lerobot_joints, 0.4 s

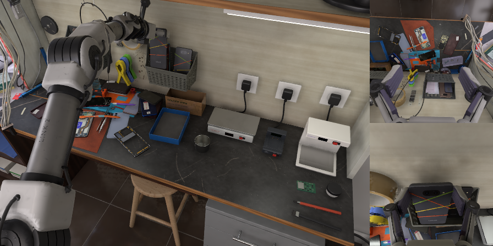R joints 120 -16 47 -32 -17 -138, 892 -85 1112, 87 -2 -50, 1 -100 5, 74. L joints 157 0 69 0 -88 0, 564 249 1266, 0 0 -100, 0 100 0, 96. Torso joints 620. Camera 8 -573 1598, 66 29 -70, 38 -93 -2
{"right_j1.pos": 120.5, "right_j2.pos": -15.8, "right_j3.pos": 46.9, "right_j4.pos": -31.9, "right_j5.pos": -17.0, "right_j6.pos": -138.1, "right_grip.pos": 77, "left_j1.pos": 157.1, "left_j2.pos": 0.0, "left_j3.pos": 68.7, "left_j4.pos": 0.0, "left_j5.pos": -88.3, "left_j6.pos": 0.0, "left_grip.pos": 100, "t1.pos": 620.4}

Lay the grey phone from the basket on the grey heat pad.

{"right_j1.pos": 122.4, "right_j2.pos": -16.1, "right_j3.pos": 47.6, "right_j4.pos": -30.0, "right_j5.pos": -17.9, "right_j6.pos": -140.0, "right_grip.pos": 62, "left_j1.pos": 157.0, "left_j2.pos": 0.0, "left_j3.pos": 68.6, "left_j4.pos": 0.0, "left_j5.pos": -88.3, "left_j6.pos": 0.0, "left_grip.pos": 100, "t1.pos": 620.4}
